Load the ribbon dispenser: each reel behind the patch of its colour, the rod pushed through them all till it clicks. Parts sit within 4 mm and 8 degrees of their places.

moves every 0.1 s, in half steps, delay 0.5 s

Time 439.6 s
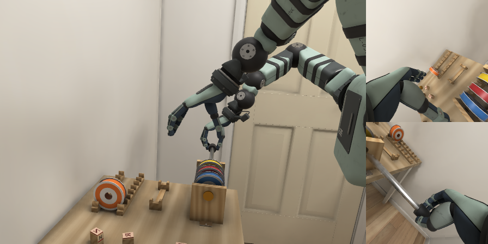C514 R532581475499600491401500512021t512522604i517556605m503555605r490550602e609498509 L511547397500600498599500486081t513514602i518407603m503407603r490406600e547468336

R500498486
hold
hold
hold
R499498477
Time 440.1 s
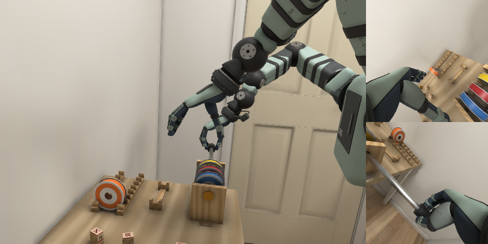C514 R531581473498600491401499511021t512522604i517556605m503556605r490550602e607497508 L511547397500600498599500486081t513514602i518407603m503407603r490406600e547468336

R495498453502500499500
R494498437
R492498431
R492498431503500501500e442488457
R492498431
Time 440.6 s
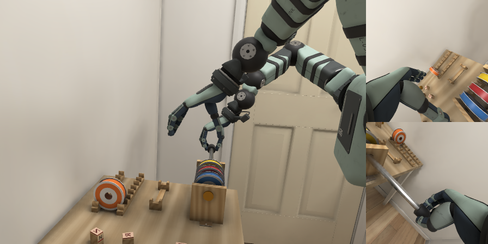C514 R531581471498600491401499511021t512522604i517556605m503556605r490550602e606497507 L511547397500600498599500486081t513514602i518407603m503407603r490406600e547468336

R492496431
R493496432
R495498438
R495498450502500499500
R497498471
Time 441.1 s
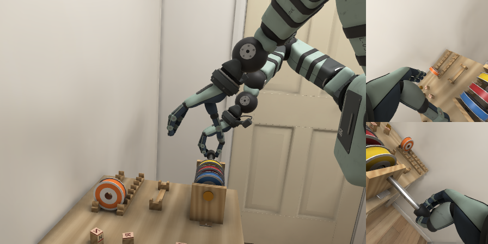C514 R529581455499600493401500511021t512522604i517556605m503556605r490550602e593492498 L511547397500600498599500486081t513514602i518407603m503407603r490406600e547468336

hold
hold
hold
hold
R502498492t503528489i500481493m501489496
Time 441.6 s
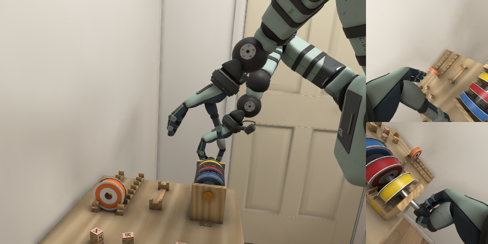C514 R527581439499600494401500511021t512522604i517556605m503556605r490550602e581489485 L511547397500600498599500486081t513514602i518407603m503407603r490406600e547468336

R502496482t505537482i500476490m501486495
R501496476t505538480i499475489m501486494
R499498474t506539480i500473489m501484494r500498500
R500498471i503473489
R499498469
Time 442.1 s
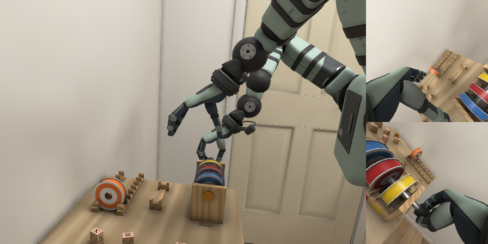C514 R527581439499600494401500511021t512522604i517556605m503556605r490550602e580488483 L511547397500600498599500486081t513514602i518407603m503407603r490406600e547468336

R499496460
R500496454497498502500t507540479m501485494
R500496457
hold
R502496463
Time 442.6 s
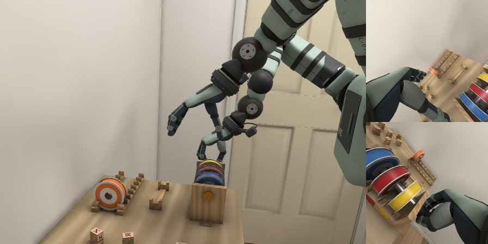C514 R526581434500600495401500512020t511522604i518555606m503555606r490548602e577488478 L511547397500600498599500486081t513514602i518407603m503407603r490406600e547468336

hold
hold
R502496477
R502496492e509512528
R503496505e513512534
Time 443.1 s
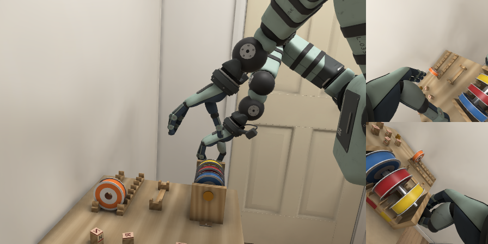C514 R526581433499600496401499514020t506523604i517556606m504556606r489548602e575487473 L511547398500600498599500485081t513514602i518407603m503407603r490406600e547468336

R504496514e515510533
R503498512
hold
hold
Rt504531487i499479492m499488495
Rt501511497i499493498m499496499
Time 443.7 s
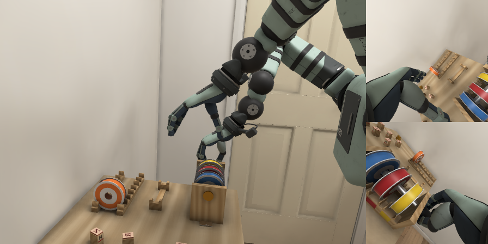C514 R526580433499600494401500512021t508523604i517556606m505556606r490548602e577488477 L511547396500600498599500486081t513514602i518407603m503407603r490406600e547468335

Rt499500500i499500500m500501500
Rt499499500i499501500r500501500
Rm501501500r500502500
Rt499500500i500501500
Rt500498499i500503499m500503499r500504500
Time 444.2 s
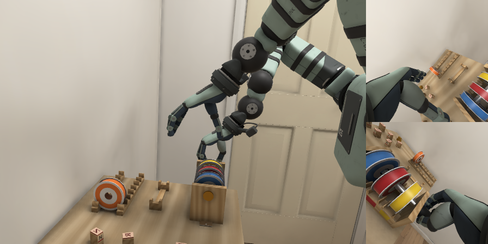C514 R526580434499600493401500511021t511523604i519556606m505556606r490548602e578488480 L511547396500600498599500486081t513514602i518407603m503407603r490406600e547468336

Rt500494499i500506499m499506499r500509500
Rt501493500i500506499m499507499r500511500
Rt502496501i499504500m499504500r500510500
Ri499501500m499501500r500507500
Rr500504500
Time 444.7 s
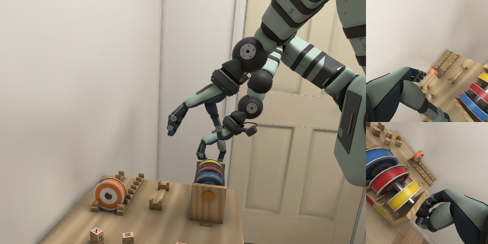C514 R526580435499600493401500511025t511520604i518558606m506558607r490549602e578488480 L511547397500600498599500486081t513514602i518407603m503407603r490406600e547468336

R503496501t501500500i500501500m499501500r500504500
R502478503t500496500i500504500m499504500r500506500
R504460509t500492500i500508500m500508500r500509500
R505450526503502501500t500492500i500508500m500508500r500508500
R507448546504502499500i500505500
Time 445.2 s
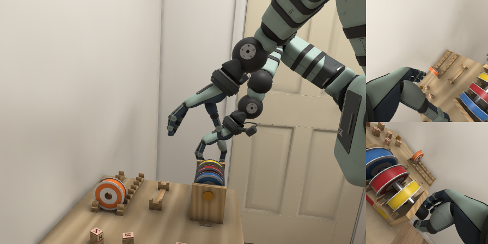C514 R526580435499600493401500511038t512514605i518565605m504564606r490562602e578488480 L511547397500600498599500486081t513514602i518407603m503407603r490406600e547468336

R508448567506502498500
R509450578508504497500
R509458571506504498500
R507468550504502499500e536500529
R503482527
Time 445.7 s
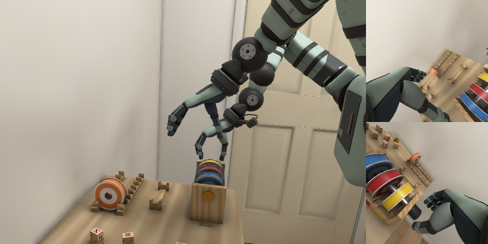C514 R527574438499600494401499512050t512508605i517571605m504571606r490571602e583484482 L511547397500600498599500486081t513514602i518407603m503407603r490406600e547468336

hold
R502498499
hold
hold
hold
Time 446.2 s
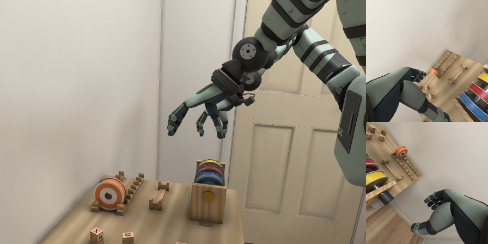C514 R528562455500600499401500514054t512506605i517573605m503573606r490573602e597480492 L511547397500600498599500486081t513514602i518407603m503407603r490406600e547468336

hold
hold
hold
hold
hold
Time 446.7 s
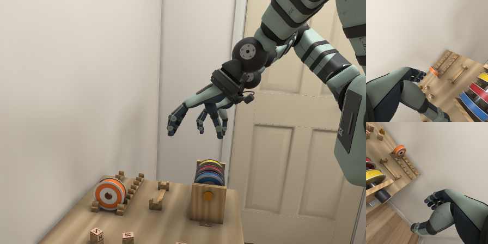C514 R528561456500600500401500514054t512506605i517573605m503573606r490573602e598480492 L511547397500600498599500486081t513514602i518407603m503407603r490406600e547468336

hold
hold
hold
hold
hold
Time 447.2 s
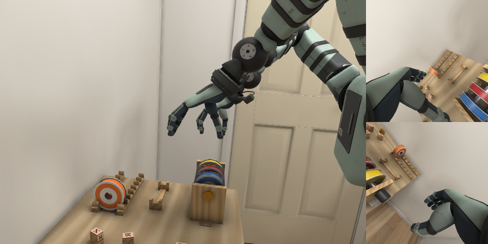C514 R528561456500600500401500514054t512506605i517573605m503573606r490573602e598480492 L511547397500600498599500486081t513514602i518407603m503407603r490406600e547468336

done
